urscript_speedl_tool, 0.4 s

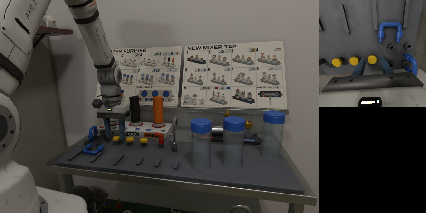R -179 297 740, 0 100 0, -97 0 26, 44. Camera 343, -1 25 97, 100 4 0

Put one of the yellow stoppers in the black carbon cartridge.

speedl(in_tool([0.001, 0.000, 0.008, 0.00, 0.00, 0.00]), a=5)
rq_move(153)
